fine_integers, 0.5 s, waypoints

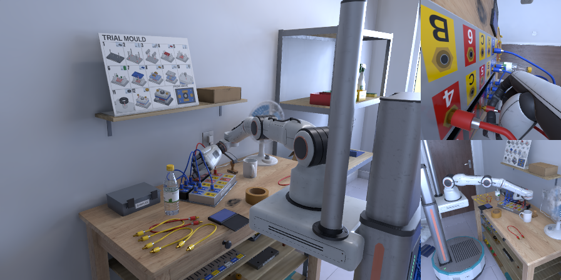R 776 -146 61, 64 50 -58, -59 81 4, 0, tips 22 52 153, 26 81 156, 9 64 89, -14 61 80, -31 59 73. Base. Camera -324 905 641, 66 -71 -25, -74 -68 0
77598,-14613,6128,-6704,21186,3982,0,2234,5176,15316,2632,8064,15618,930,6385,8906,-1410,6072,7970,-3093,5898,7259,0,0,0

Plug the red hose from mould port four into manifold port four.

77403,-15258,4600,-6684,21273,4077,0,2859,8030,13659,3179,5227,13695,930,6305,8945,-1422,6074,7937,-3021,5852,7313,-1,-20,-3
